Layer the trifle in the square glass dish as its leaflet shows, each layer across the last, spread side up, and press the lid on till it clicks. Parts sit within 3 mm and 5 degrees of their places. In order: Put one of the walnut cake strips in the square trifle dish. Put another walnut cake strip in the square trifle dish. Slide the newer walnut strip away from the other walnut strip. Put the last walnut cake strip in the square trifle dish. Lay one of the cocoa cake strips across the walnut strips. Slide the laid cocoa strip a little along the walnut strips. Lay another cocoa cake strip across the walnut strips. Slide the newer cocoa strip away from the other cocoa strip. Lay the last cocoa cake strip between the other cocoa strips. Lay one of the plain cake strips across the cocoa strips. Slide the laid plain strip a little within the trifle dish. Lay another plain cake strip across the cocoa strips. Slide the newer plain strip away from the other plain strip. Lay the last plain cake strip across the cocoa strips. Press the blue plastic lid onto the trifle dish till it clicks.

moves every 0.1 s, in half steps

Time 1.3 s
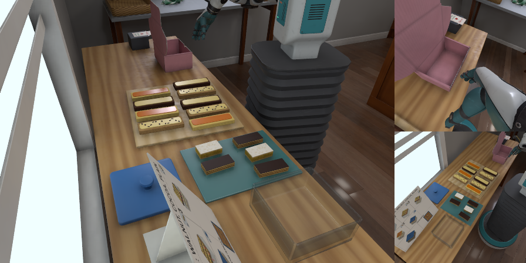C537 R500618606477590462462528588096t515488623i521606624m504606625r487607622l472604602e570585661

R499498496
R499492496
R499480496e502476503
R499468496e504466502
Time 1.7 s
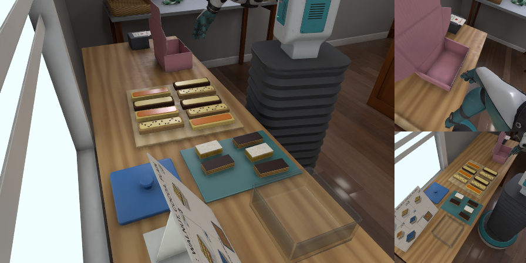C537 R500616606477589462462528588096t515488623i521606624m504606625r487607622l472604602e570584661

R499468496e504462502
R499486496
hold
hold
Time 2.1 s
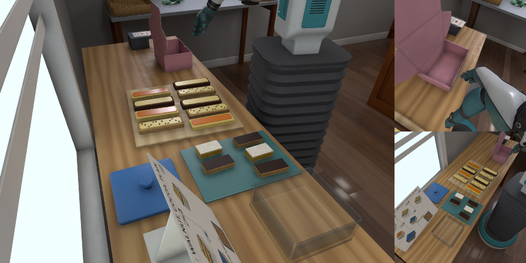C537 R500614606477589462462528588096t515488623i521606624m504606625r487607622l472604602e571580660

hold
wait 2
Rm500499500
Ri498500500m500488501r500494501l500499500
Ri496500500m500457488r500467498l502482507
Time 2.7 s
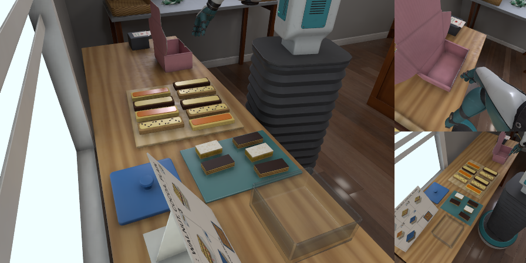C537 R500613606477589462462528588096t515488623i521606624m504603626r487605622l472604602e570580660

Ri495500500m502442464r502439474l505451500
Rm502457455r502446453l507438474
Ri498500500m502481466r504471452l505458454
Rr502493474
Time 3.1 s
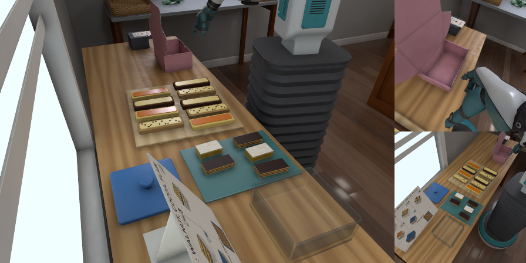C537 R500613606477589462462528588072t515488623i516604624m506545582r490541578l478539580e570580660

Rm500498493r500499493l501500481
Rm500500496r500500495l501500493
B500501502
Rr500500498 B499504510
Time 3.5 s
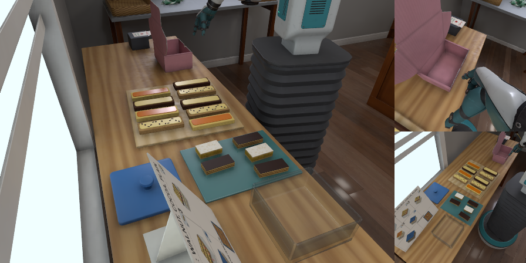C537 R500613606477589462462528588072t515488623i515606624m506543575r490540568l479539560e570580660

Rr500500498 B498508523
B496513536
B495518547
B494522556
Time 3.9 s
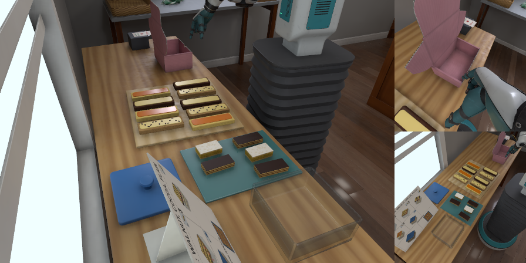C537 R496613591481589460453528584072t515488623i515606624m506543575r490540566l479539560e560581652

B493524565
B493526572
B492528576
B491528576
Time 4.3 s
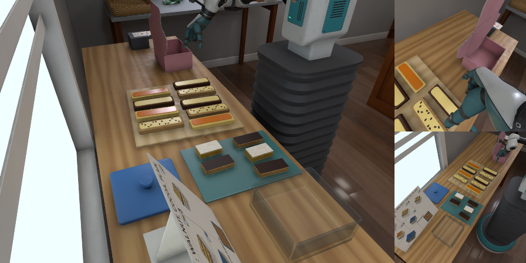C537 R493613558490590457437528572072t515488623i515606624m506543575r490540566l479539560e543581631

B491528576
B492527573
B493526569
B494523562
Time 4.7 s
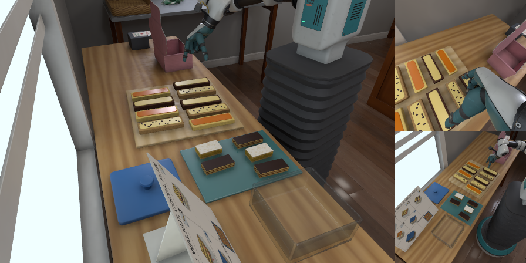C537 R497613523499590455423528557072t515488623i515606624m506543575r490540566l479539560e530580606

B495519552
B496515541
B497511529
B498506516
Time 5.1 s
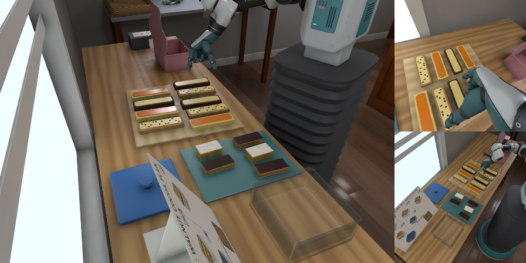C537 R503613503505590456416527546072t515488623i515606624m506543575r490540566l479539560e525580590

hold
hold
hold
hold
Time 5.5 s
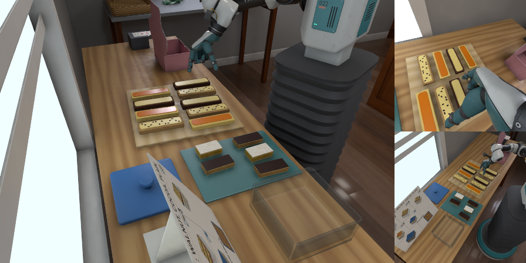C537 R503614503505589456415528546072t515488623i515606624m506543575r490540566l479539560e524580589

hold
hold
hold
R502498493498500497500
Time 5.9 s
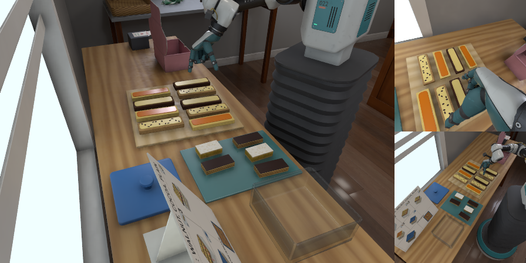C537 R503613502505589456415528546072t515488623i515606624m506543575r490540566l479539560e524580589

R503500488495500494500
R504502482493500490500
R507502475489500488500
R509502468485500483500
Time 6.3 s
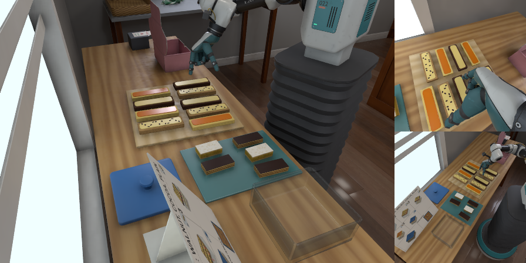C537 R504614500511587451417535544072t515488623i515606624m506543575r490540566l479539560e525582588

R510500463480498480500
R509498458478498477500
R510496453475500473500
R510492446470502470500
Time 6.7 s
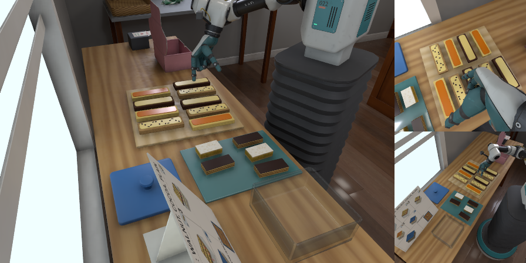C537 R506614491524575439424554537072t515488623i515606624m506543575r490540566l479539560e525587586

R509486441466502468500
R504478438462504466500
R500472436458506464500
R493464433453508460500
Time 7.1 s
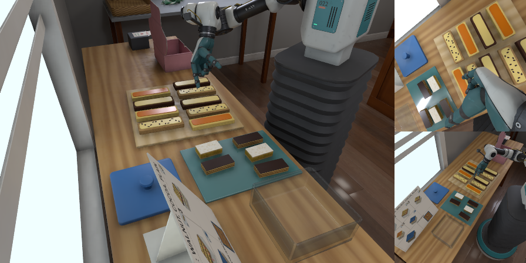C537 R508609479538550422441578521072t515488623i515606624m506543575r490540566l479539560e526594581

R486458433449510458500
R474450437448514456500
R460446442444518454500
R447442447442522451500
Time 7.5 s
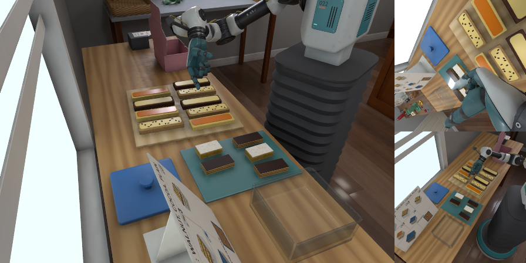C537 R502598465539505408470595493072t515488623i515606624m506543575r490540566l479539560e529603574

R430444455441528447500
R420450465441536444500
R422462478448542446500
R438474491459544448500
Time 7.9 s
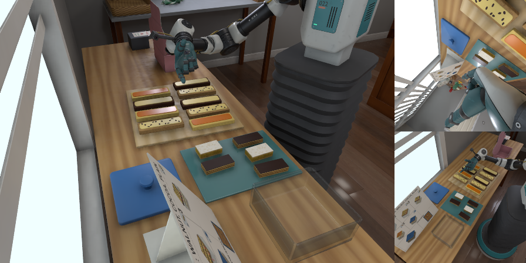C537 R486587458510459409500591459072t515488623i515606624m506543575r490540566l479539560e532611566

R451478501465544449500
R458482511465542449500
R460488520465540449500
R456494528463540446500
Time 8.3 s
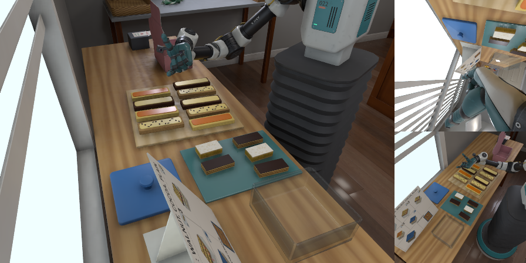C537 R473583461466442426515575435072t515488623i515606624m506543575r490540566l479539560e538615566

R456500535460540445500
R458508544459540444500
R459516552456540443500
R462524560454542444500
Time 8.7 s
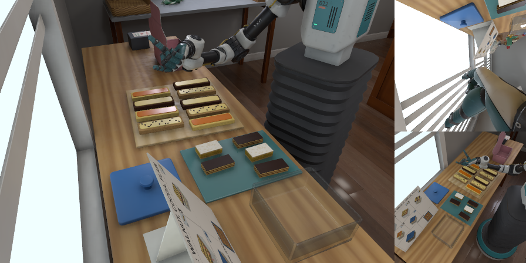C537 R462585471427447457518545413072t515488623i515606624m506543575r490540566l479539560e544619568

R467532564454542444500
R474540569453542446500
R480546574451542447500
R485548578452544451500
